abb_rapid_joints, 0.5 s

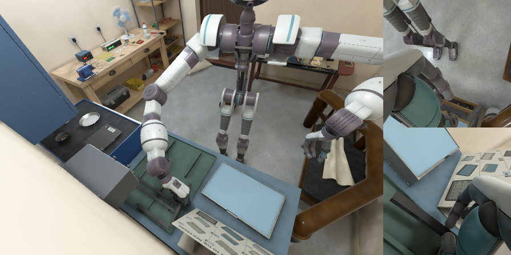R joints 67 33 -75 67 100 -43 -74, 804 -117 49, 29 4 -96, 10 99 7, 1, tips 24 42 133, 28 72 136, 9 55 80. L joints 83 88 -91 124 91 -77 -108, 413 463 209, 39 24 -89, 69 56 46, 25, tips 21 -35 153, 30 -81 155, 6 -81 155. Torso joints 564. Base. Camera 1038 142 992, -59 -33 -74, -38 92 -10
T_ROB_R: MoveAbsJ [66.5,33.4,-74.7,67.2,99.7,-43.4,-73.7], vmax, fine, tool0;
T_ROB_R: g_MoveTo 0.6;
T_ROB_R: Set_thumb [24.1,42.3,133.3];
T_ROB_R: Set_index [27.7,72.0,135.7];
T_ROB_R: Set_middle [8.7,54.6,79.8];
T_ROB_L: MoveAbsJ [82.7,88.3,-90.7,124.4,91.0,-77.3,-108.2], vmax, fine, tool0;
T_ROB_L: g_MoveTo 25.2;
T_ROB_L: Set_thumb [21.4,-35.4,153.3];
T_ROB_L: Set_index [30.0,-81.0,154.9];
T_ROB_L: Set_middle [5.7,-81.1,154.6];
Set_torso [564.4];
Set_base [0.0,0.0,0.0];

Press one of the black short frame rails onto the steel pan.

T_ROB_R: MoveAbsJ [65.0,38.3,-74.4,77.4,97.7,-39.9,-65.9], vmax, fine, tool0;
T_ROB_R: g_MoveTo 0.3;
T_ROB_R: Set_thumb [25.0,47.0,131.2];
T_ROB_R: Set_index [28.3,67.9,133.5];
T_ROB_R: Set_middle [8.7,56.1,78.2];
T_ROB_L: MoveAbsJ [82.7,88.4,-90.6,124.6,90.9,-77.3,-108.1], vmax, fine, tool0;
T_ROB_L: g_MoveTo 25.0;
T_ROB_L: Set_thumb [21.6,-35.6,153.4];
T_ROB_L: Set_middle [5.5,-81.1,154.9];
Set_base [0.2,-0.1,0.0];
